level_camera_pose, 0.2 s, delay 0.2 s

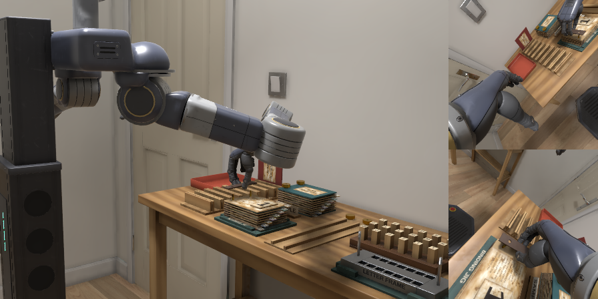R 54 349 1394, -2 100 1, -66 -2 75, 17, tips 16 30 124, 24 62 125, 6 63 125, -10 41 59, -22 42 51. L -266 184 1586, -10 99 -7, -92 -12 -37, 96, tips 15 12 123, 21 -106 124, 4 -106 125, -13 -107 122, -28 -104 102. Base. Camera 443, 0 18 98, 100 -2 0
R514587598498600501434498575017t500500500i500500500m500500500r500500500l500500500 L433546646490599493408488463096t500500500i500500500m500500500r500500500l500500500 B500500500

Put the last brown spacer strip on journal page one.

R514589598509599491438513578003t501512497i499493498m499494498
